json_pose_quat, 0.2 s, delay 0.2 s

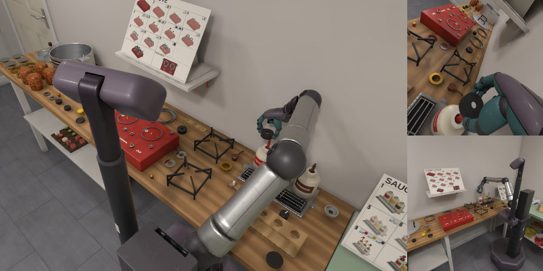R 618 112 216, 0 1 -100, 5 100 1, 46, tips 16 16 124, 24 77 125, 6 77 125, -10 43 56, -22 42 51. Base. Camera -252 -216 942, 61 46 -65, 64 -77 5
{"arm": {"position": [0.618, 0.112, 0.216], "rotation": [0.001, -0.027, -1.000, -0.003], "gripper": 0.046, "thumb": [0.016, 0.016, 0.124], "index": [0.024, 0.077, 0.125], "middle": [0.006, 0.077, 0.125], "ring": [-0.010, 0.043, 0.056], "little": [-0.022, 0.042, 0.051]}, "base": [0.000, 0.000, 0.000]}

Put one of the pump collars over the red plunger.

{"arm": {"position": [0.632, 0.099, 0.211], "rotation": [-0.001, -0.004, -1.000, 0.000], "gripper": 0.031, "thumb": [0.017, 0.028, 0.122], "index": [0.023, 0.070, 0.125], "middle": [0.006, 0.070, 0.124], "ring": [-0.011, 0.043, 0.055], "little": [-0.021, 0.042, 0.051]}}
